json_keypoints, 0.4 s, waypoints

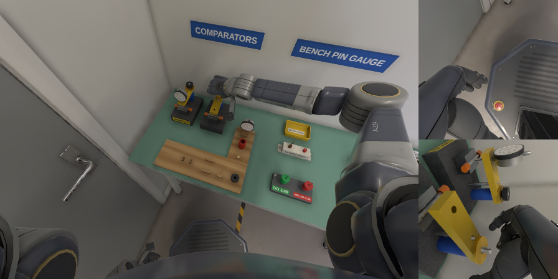R 670 -96 980, 60 -26 -76, 40 92 0, 53, tips 15 1 124, 15 93 125, 6 43 74, -10 41 64, -22 40 59. L 37 211 596, -38 -56 -74, -59 -47 66, 96, tips 15 12 123, 21 -106 124, 4 -106 125, -13 -107 122, -28 -104 102. Base. Head -4 58. Camera 101 -5 1514, 53 -4 -85, -7 -100 0
{"right": {"points": [598.9, -65.3, 1071.8, 656.0, -129.5, 980.5, 684.8, -62.9, 980.5], "thumb": [14.6, 0.6, 124.2], "index": [14.6, 93.1, 125.4], "middle": [6.1, 43.2, 74.0], "ring": [-10.0, 41.2, 64.4], "little": [-22.0, 39.8, 58.5]}, "left": {"points": [82.9, 278.1, 684.7, 3.2, 183.9, 634.4, 71.2, 238.6, 558.0], "thumb": [15.0, 12.0, 123.1], "index": [21.1, -105.7, 124.2], "middle": [4.0, -106.2, 125.3], "ring": [-12.6, -106.9, 121.5], "little": [-28.1, -104.4, 102.2]}, "base": [0.0, 0.0, 0.000], "head": [-0.073, 1.012]}

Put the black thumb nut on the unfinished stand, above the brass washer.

{"right": {"points": [561.7, -68.5, 1107.2, 611.2, -130.0, 1009.9, 640.5, -63.9, 1009.9], "thumb": [14.6, 0.7, 124.3], "index": [14.7, 93.3, 125.4], "middle": [6.1, 43.3, 74.1], "ring": [-10.0, 40.2, 65.4], "little": [-21.0, 38.8, 59.7]}, "left": {"points": [82.6, 278.1, 684.8, 2.9, 184.0, 634.4, 71.0, 238.7, 558.0]}, "base": [-0.1, 0.0, 0.000], "head": [-0.073, 1.011]}
